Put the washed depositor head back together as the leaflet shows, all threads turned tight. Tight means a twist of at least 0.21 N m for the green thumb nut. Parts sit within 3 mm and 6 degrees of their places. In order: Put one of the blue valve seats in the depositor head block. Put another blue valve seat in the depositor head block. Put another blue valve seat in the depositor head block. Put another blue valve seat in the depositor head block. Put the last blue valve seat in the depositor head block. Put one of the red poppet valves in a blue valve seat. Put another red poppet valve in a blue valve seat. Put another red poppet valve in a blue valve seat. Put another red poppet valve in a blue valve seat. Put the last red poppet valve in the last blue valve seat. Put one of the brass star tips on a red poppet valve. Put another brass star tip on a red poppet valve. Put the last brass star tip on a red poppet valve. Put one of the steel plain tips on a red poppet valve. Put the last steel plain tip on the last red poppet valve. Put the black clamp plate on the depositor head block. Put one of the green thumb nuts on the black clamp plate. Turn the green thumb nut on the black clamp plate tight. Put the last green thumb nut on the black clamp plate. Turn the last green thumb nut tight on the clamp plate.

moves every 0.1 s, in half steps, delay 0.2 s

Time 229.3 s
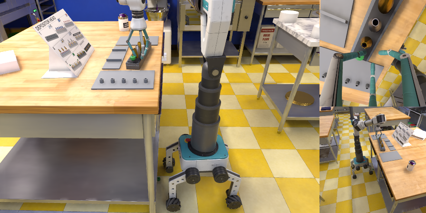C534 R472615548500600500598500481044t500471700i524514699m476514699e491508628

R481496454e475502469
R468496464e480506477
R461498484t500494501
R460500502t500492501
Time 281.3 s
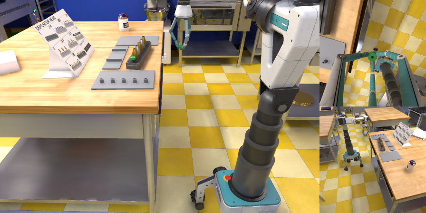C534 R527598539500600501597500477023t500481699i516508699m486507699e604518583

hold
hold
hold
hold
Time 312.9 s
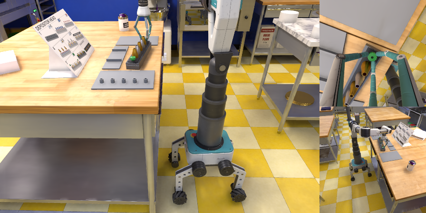C534 R474616625500600500599500487026t500479699i517509699m484511699e547522672

R502498498502356500500t500496501i506503500m494502500
R502498498502362500500t500501501i497499500m502496500
R502498498500398500500t500504501i496498500m504496500
R502498498500440500500t500505500i495498500
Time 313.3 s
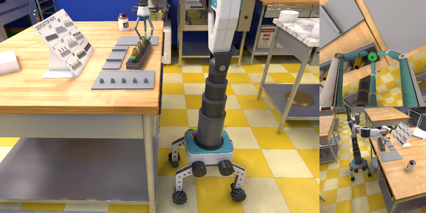C534 R474616625500600500583500556037t500474699i522512699m480513700e547523672

Rt500506500i499500500m504498500
R502496498500498500500t500501500m504498500
R504496497500542500500t500502499i498498499m502499499e507514505
R504498497500586500500t500510496i487492495m511493495
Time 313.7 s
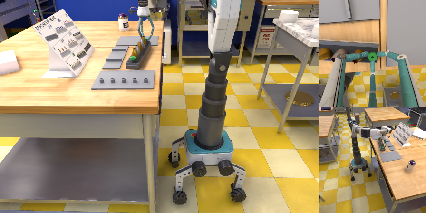C534 R474616625500600500558500581027t500479700i517511700m484509700e547523672

R502498498500622500500t500519494i477487491m521487491
R502496498500638500500t500523492i471485488m526483488
R502496498502646500500i471487488m523481488e504498501
R500496500502640500500i470489488m520480489
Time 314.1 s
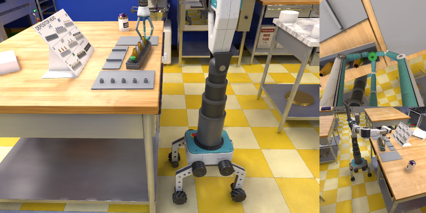C534 R474616625501600500587500549022t500481699i517507699m489511699e547524672

R500496500500604500500m520479489
R502496500500560500500i470490488m520478489
hold
Rm519477488
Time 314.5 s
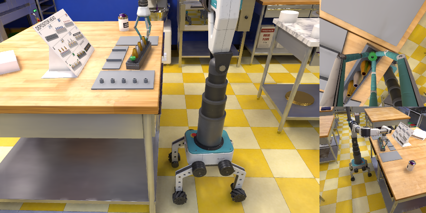C534 R474616625501600500599499483022t500481699i516507699m489511699e547522672

hold
hold
Rt500516495i477493492m516485492
R502496500500494500500t500506499i492497498m505494498
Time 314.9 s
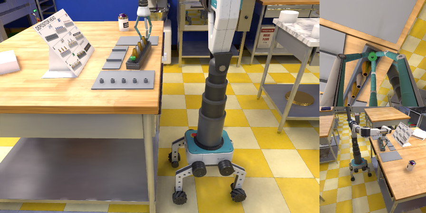C534 R474616625501600500597499477022t500481699i516508699m488510699e547522672

R502496500500456500500t500499500i501500500m500501500
R502496500500414502500t500499500m499500500
R502496500500378502500t500498500i502501500m499501500
R502496498500362502500t500498500i502500500
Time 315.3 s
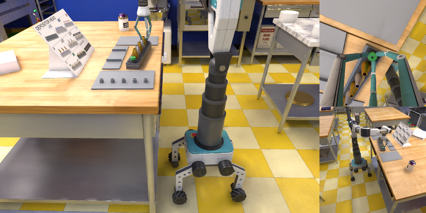C534 R474616625501600500599499487026t500479699i517509699m486511699e547522672

R502498498500356500500t500495500i504502500m496503500
R502498498502362500500t500502500i497500500m498498500
R502498498500398500500t500504500
Rm499498500
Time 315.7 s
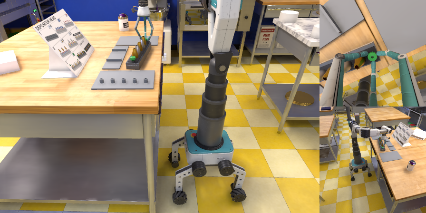C534 R474616625500600500583500556033t500475699i520510699m483513699e547523672

R502498498500474500500t500501500i500499500m500499500
R504498497500498500500t500506498i492494497m508495497
R504498497500542500500t500510497i487492496m513493496e505510503
R504496497500586500500t500510497i488493496
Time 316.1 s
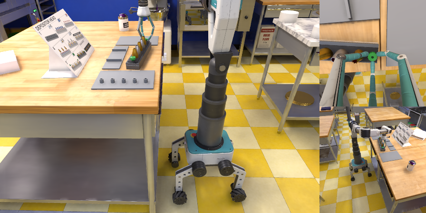C534 R474616625500600500558500581028t500479700i517510699m482510699e547524672

R504496497500622500500t500511497i485493495m512492496
R502496498502638500500t500513496i480494493m513489495e502500502
R502496498502644500500t500515495i476495492m514485493
R502496498500640500500t500518494i474494491m513481492
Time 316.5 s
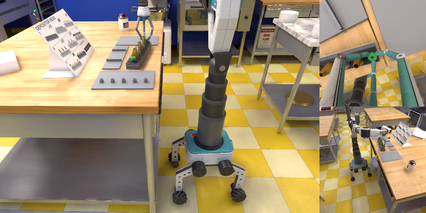C534 R474616625500600500587500549024t500481699i518504699m488512698e547523672

R502496498500604500500t500520493i471493489m515479491
R502496498500562500500t500521493i470493489m516477490
R502496500t500520493i469494488m515475490
Ri468496488m512472490
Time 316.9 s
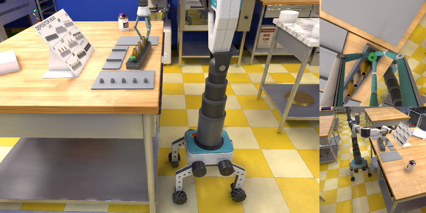C534 R474616625500600500599500483022t500481698i517504699m491513698e547522672

Ri467497488m510471490
Ri467498488m510470490
Rt500516495i479494492m512481493
Rt500505499i495500499m505492498
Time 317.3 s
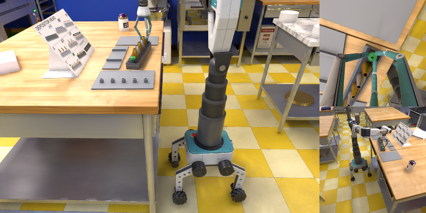C534 R474616626501600500597499477022t500481698i515503698m490514698e547522672

R501496494500492502500t500499500i504501501m503500500
R501496494500456502500t500498500i504502501m501500500
R501496496500414500500t500498500i503502500m500500499
R501496496500380500500t500498500i503502500m499500500
